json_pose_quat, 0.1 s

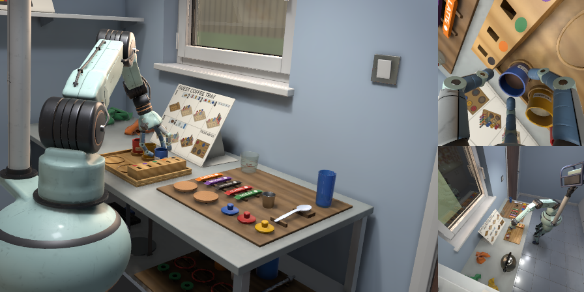R 510 407 77, 28 -28 -92, -21 92 -35, 67, tips 0 -42 146, 36 21 146, -36 21 146. Base. Camera -405 -921 560, 65 71 -28, 75 -66 5
{"arm": {"position": [0.510, 0.407, 0.077], "rotation": [0.123, -0.127, 0.971, -0.162], "gripper": 0.067, "thumb": [0.000, -0.042, 0.146], "index": [0.036, 0.021, 0.146], "middle": [-0.036, 0.021, 0.146]}, "base": [0.000, 0.000, 0.000]}

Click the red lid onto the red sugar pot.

{"arm": {"position": [0.510, 0.407, 0.104], "rotation": [0.122, -0.127, 0.971, -0.162], "gripper": 0.068, "index": [0.036, 0.021, 0.147], "middle": [-0.037, 0.021, 0.146]}}
